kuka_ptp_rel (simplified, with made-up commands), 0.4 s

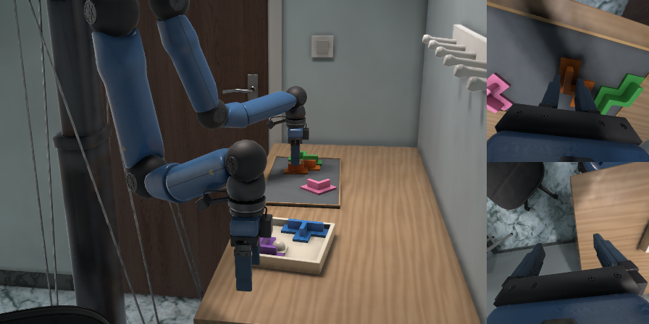R joints 36 8 107 0 -115 -36, 399 -446 135, 0 0 -100, 0 100 0, 94. L joints 40 14 85 0 -99 -38, 418 501 54, 0 0 -100, -4 100 0, 30. Torso joints 745. Base. Camera 560 -1437 682, -16 94 -31, 99 16 -2

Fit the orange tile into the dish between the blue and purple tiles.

L: PTP_REL {A1 -0.01, A2 -0.07, A3 -3.26, A4 -0.01, A5 3.35, A6 0.00}
